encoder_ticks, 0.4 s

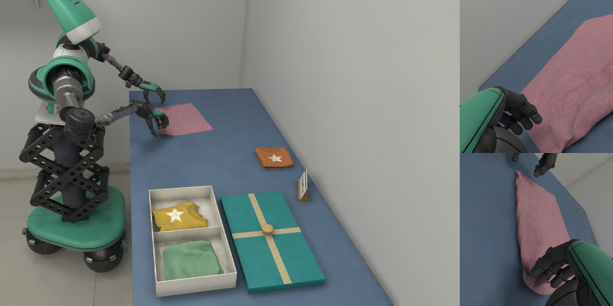R joints 51 79 -60 134 66 -37 -11, 419 -157 43, 26 1 -96, 43 89 12, 50, tips 15 14 125, 21 79 126, 4 80 125, -13 79 122, -28 82 109. L joints 43 68 -60 142 10 -69 70, 432 157 42, 26 0 -97, -96 14 -26, 50, tips 15 -14 125, 21 -79 126, 4 -79 125, -13 -80 122, -27 -82 109. Torso joints 208. Base. Camera 325 -1895 990, 22 82 -52, 97 -22 7
2628,2949,1363,3573,2797,1626,1919,50,15,14,125,21,79,126,4,80,125,-13,79,122,-28,82,109,2532,2824,1361,3669,2166,1264,2844,50,15,-14,125,21,-79,126,4,-79,125,-13,-80,122,-27,-82,109,208,0,0,2048

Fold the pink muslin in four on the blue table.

2672,2950,1413,3566,2900,1542,2043,51,15,14,124,21,79,126,4,80,125,-13,80,122,-28,81,110,2606,2831,1426,3672,2375,1219,2777,50,15,-14,125,21,-79,126,4,-79,125,-13,-80,122,-27,-82,109,208,0,0,2048
